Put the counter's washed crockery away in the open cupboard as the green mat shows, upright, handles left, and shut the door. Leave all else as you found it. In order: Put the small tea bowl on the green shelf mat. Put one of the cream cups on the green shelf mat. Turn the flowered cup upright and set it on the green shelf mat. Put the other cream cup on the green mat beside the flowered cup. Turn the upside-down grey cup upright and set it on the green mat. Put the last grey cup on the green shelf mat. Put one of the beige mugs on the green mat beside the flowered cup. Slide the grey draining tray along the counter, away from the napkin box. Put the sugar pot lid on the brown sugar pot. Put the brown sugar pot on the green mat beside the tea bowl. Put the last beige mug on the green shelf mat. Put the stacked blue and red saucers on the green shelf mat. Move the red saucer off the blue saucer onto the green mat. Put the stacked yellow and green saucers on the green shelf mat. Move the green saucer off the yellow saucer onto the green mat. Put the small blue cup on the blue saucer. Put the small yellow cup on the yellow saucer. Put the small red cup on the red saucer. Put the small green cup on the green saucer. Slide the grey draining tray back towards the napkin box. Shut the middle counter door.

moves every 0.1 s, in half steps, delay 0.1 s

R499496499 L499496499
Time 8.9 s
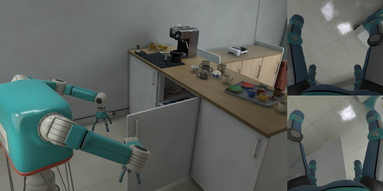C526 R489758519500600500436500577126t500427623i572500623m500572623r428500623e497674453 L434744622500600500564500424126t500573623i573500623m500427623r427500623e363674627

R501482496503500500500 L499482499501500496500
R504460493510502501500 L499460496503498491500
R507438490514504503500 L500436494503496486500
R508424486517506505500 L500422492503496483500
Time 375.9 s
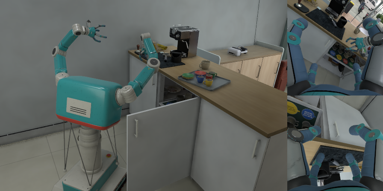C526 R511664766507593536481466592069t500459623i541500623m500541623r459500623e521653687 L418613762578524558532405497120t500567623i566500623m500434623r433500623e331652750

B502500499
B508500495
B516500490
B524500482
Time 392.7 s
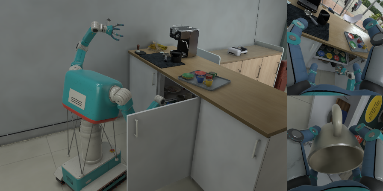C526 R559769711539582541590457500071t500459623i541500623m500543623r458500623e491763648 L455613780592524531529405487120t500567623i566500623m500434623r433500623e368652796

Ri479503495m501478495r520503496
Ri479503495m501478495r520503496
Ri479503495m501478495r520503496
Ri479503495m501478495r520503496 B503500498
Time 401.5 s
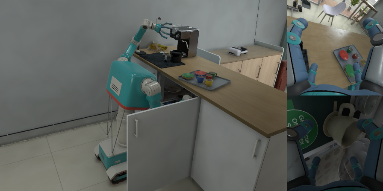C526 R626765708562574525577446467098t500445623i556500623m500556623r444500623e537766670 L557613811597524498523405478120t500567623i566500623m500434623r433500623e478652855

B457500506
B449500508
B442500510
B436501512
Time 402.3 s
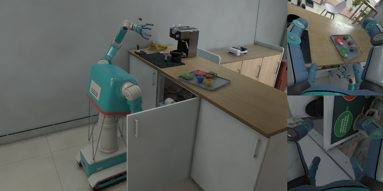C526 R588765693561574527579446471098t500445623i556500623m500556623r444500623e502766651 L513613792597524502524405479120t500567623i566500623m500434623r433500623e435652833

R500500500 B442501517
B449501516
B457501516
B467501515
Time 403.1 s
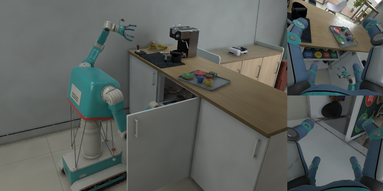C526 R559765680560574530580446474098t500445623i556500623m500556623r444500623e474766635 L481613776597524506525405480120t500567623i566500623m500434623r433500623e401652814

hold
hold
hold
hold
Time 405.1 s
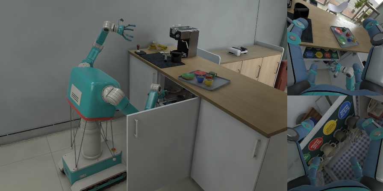C526 R547737731533570563563434540098t500445623i556500623m500556623r444500623e507748648 L480613777597524507525405480120t500567623i566500623m500434623r433500623e400653814

R454442553474448481500e573404528
R464444537471452481500e565396524
R473444522469456481500e558388520
R483444509467462482500e551384516
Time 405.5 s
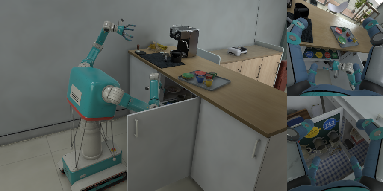C526 R536723744519579558527439575098t500445623i556500623m500556623r444500623e525721655 L480613777597524507525405480120t500567623i566500623m500434623r433500623e399652814

R494442497467468485500e543380511
R505440486469474486500e533380504
R512432476470478488500e524376495
R518428467472484489500e514382494
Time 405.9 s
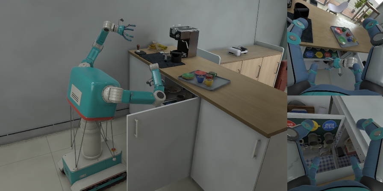C526 R535713743518588543505455589098t500445623i556500623m500556623r444500623e532701657 L480613777597524507525405480120t500567623i566500623m500434623r433500623e400652814

R521424461474490492500e507390487
R521424459479494496500e501396479
R520420456483496497500e495404479
R518420456486498500500e491410475
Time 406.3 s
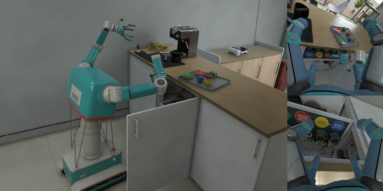C526 R540698735520594527494473596098t500445623i556500623m500556623r444500623e534677654 L480613777597524507525405480120t500567623i566500623m500434623r433500623e400653814

R513424457490500502500e488424475
R512428459493502502500e487434476
R508436460494502503500e485440475
R506442465e485448475
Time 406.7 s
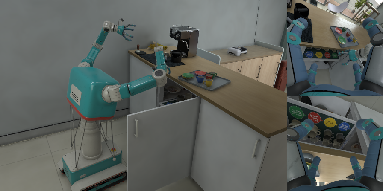C526 R543682726520596519494481598098t500445623i556500623m500556623r444500623e531660649 L480613777597524507525405480120t500567623i566500623m500434623r433500623e399652814

R504448470499500501500e487458482
R501460476500500503500e491474483
R500472483500502503500e494484489
R500482489e496488493
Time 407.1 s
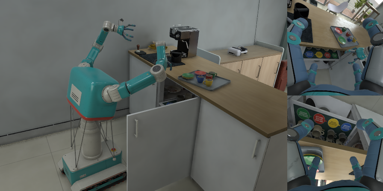C526 R544672719518597518495483598098t500445623i556500623m500556623r444500623e529651644 L479613777597524507525405480120t500567623i566500623m500434623r433500623e399652814

hold
hold
hold
hold
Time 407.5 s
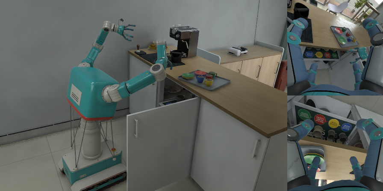C526 R545670718517597518496483598098t500445623i556500623m500556623r444500623e528649643 L480613777597524507525405480120t500567623i566500623m500434623r433500623e399652814

hold
R499496499 B504500499
B513500498
B524500496
B535500493
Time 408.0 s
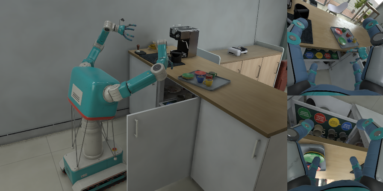C526 R547670720517597518496483598098t500445623i556500623m500556623r444500623e530649644 L482612779597524507525405480120t500567623i566500623m500434623r433500623e401652815

B544499490
B552499486
B558498487
B563498488
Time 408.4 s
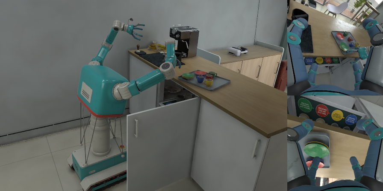C526 R565670728518597517498483599098t500445623i556500623m500556623r444500623e545649653 L502613789597524505525405480120t500567623i566500623m500434623r433500623e419652826

B566497490
B568497492
B566496495
B564496498
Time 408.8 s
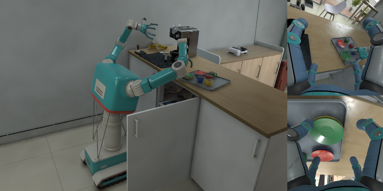C526 R591670737518597516502483599098t500445623i556500623m500556623r444500623e566649662 L530613800597524501524405479120t500567623i566500623m500434623r433500623e449652841

B558496500
B551496503
B543496506
B533496511
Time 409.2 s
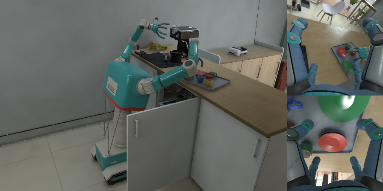C526 R613670743519597516507483598098t500445623i556500623m500556623r444500623e586649670 L555613809597524496523405478120t500567623i566500623m500434623r433500623e476652853

B522496514
B511496516
hold
hold
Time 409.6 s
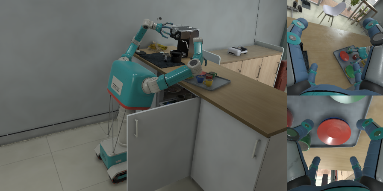C526 R619670749519597516505483598098t500445623i556500623m500556623r444500623e596649675 L560613814597524498523405478120t500567623i566500623m500434623r433500623e484652858

hold
hold
hold
hold
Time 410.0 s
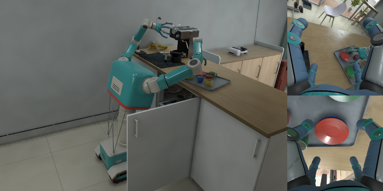C526 R619670750519597516504483598098t500445623i556500623m500556623r444500623e596649676 L560613814597524499523405478120t500567623i566500623m500434623r433500623e483652858

R504502501499500501500m500499500r501500500 B500500500
R509508506496500504500t500492500i508500500m500508500r492500500
R513516507493498507500t500491500
R516520510492498509500i507500500
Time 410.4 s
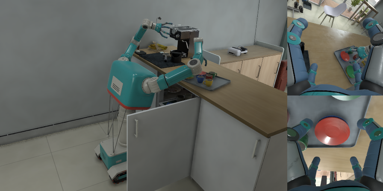C526 R621672750516598514505485599104t500441623i559500623m500559623r441500623e596650678 L560613814597524499523405478120t500567623i566500623m500434623r433500623e483652858

R519522510492498509500t500497500r497500500
R520522511492498509500
R519524510492498509500
R514524508492498509500
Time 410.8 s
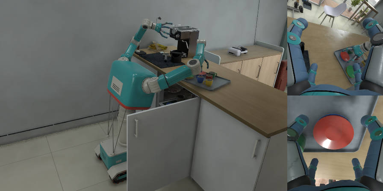C526 R625677752509599508504492600114t500436623i563500623m500563623r436500623e597652685 L560613814597524499523405478120t500567623i566500623m500434623r433500623e483652858

R510526507493498507500
R507530504493500507500
R504532501494500506500
R500528500497500506500
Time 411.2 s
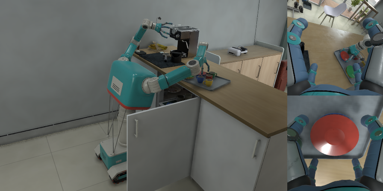C526 R627684754503600502503498600114t500436623i563500623m500563623r436500623e597655690 L560613814597524499523405478120t500567623i566500623m500434623r433500623e483652858

R497522500497500506500
R497516500497500503500
R499508499
hold
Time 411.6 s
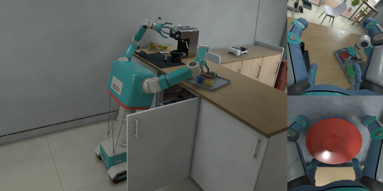C526 R627689754500600500503500600114t500436623i563500623m500563623r436500623e597658691 L560613814597524499523405478120t500567623i566500623m500434623r433500623e483652858

hold
hold
hold
R499500499
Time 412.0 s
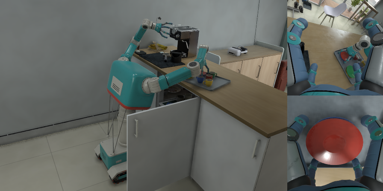C526 R627689754500600500503500600114t500436623i563500623m500563623r436500623e598659691 L560613814597524499523405478120t500567623i566500623m500434623r433500623e483652858

R499504499
R499506499
R497504500
R499504501
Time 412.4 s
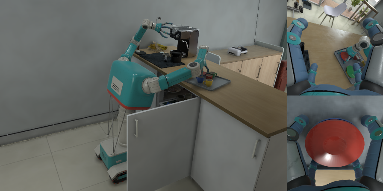C526 R627691754500600500503500600114t500436623i563500623m500563623r436500623e598659690 L560613814597524499523405478120t500567623i566500623m500434623r433500623e483652858

R500504500
R499504499
R499496499
hold
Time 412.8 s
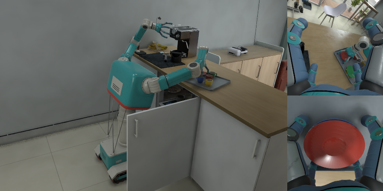C526 R627691754500600501503499600114t500436623i564500623m500564623r436500623e598660690 L560613814597524499523405478120t500567623i566500623m500434623r433500623e483652858

hold
hold
hold
hold
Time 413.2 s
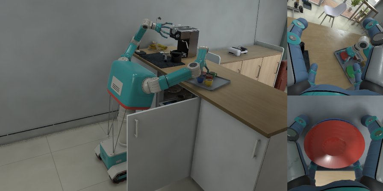C526 R627691754500600500503500600114t500436623i564500623m500564623r436500623e598660690 L560613814597524499523405478120t500567623i566500623m500434623r433500623e483652858

Rt500505500i496500500m500496500r505500500
R499494499t500506500i495500500m500495500
Ri495500500m500495500r505500500
Rt500503500i495500500m500495500r506500500
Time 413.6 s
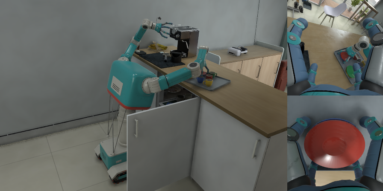C526 R627691754500600500503500600106t500440623i560500623m500560623r440500623e598660690 L560613814597524499523405478120t500567623i566500623m500434623r433500623e483652858

Ri495500500m500495500r506500500
Rt500501500i495500500m500495500r506500500
Rt500502500i495500500m500495500r506500500
Rt500503500i494500500m500495500r506500500
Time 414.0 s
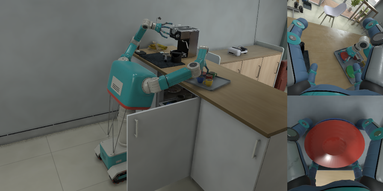C526 R627691754500600500503500600098t500443623i554500623m500554623r447500623e598660690 L560613814597524499523405478120t500567623i566500623m500434623r433500623e483652858

Rt500504500i494500500m500495500r506500500
Rt500504500i499500500m500495500r501500500
Rt500499500m500499500
Rt500503500i493500500m500494500r507500500
Rt500506500i489500500m500491500r511500500
Rm500492500r510500500
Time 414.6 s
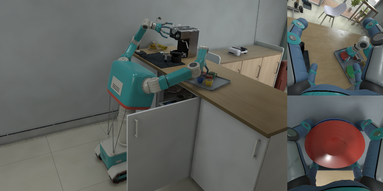C526 R627691754500600500503500600092t500445623i552500623m500550623r449500623e598660690 L560613814597524499523405478120t500567623i566500623m500434623r433500623e483652858

hold
R499488499
R499478499i492500500
R497466500503500497500
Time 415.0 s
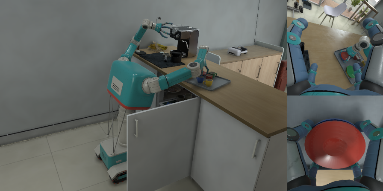C526 R627689754500600500503500600090t500446623i551500623m500549623r450500623e598659691 L560613814597524499523405478120t500567623i566500623m500434623r433500623e483652858

R496456499504500496500
R493446493504500493500e488466489
R486442489507500490500e490458476
R477444481508500491500e494466463
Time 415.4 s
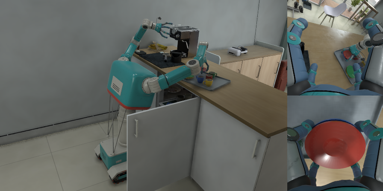C526 R626681753504600503503497600090t500445623i551500623m500549623r450500623e596655690 L560613814597524499523405478120t500567623i566500623m500434623r433500623e483652858

R471452475507500493500e496474458
R470462474506500494500e496476458
R471472478504500496500e494476461
R483486486i492499500r509499500
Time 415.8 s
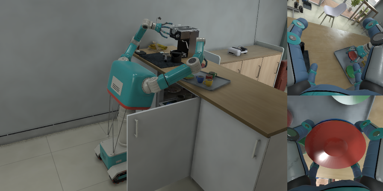C526 R621672748510599508503491600089t500446623i551500623m500548623r450500623e595648681 L560613814597524499523405478120t500567623i566500623m500434623r433500623e483652858

Ri492499500r509499500
R497498500i492498501r509498500
Ri492498501r509498500
Ri493498500r509498500
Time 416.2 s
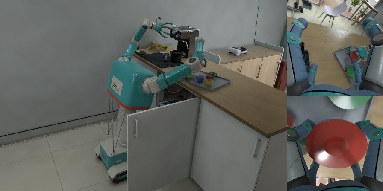C526 R619671747510599509503491600089t500446623i551500623m500548623r450500623e595646679 L560613814597524499523405478120t500567623i566500623m500434623r433500623e483652858

Ri493498500r509498500
R499496499i493498500m500495500r509498500
Rt500506501i493498500r509498500 B500500495
Ri493498500r509498500 B500500482
Ri493498500r509498500 B500500464
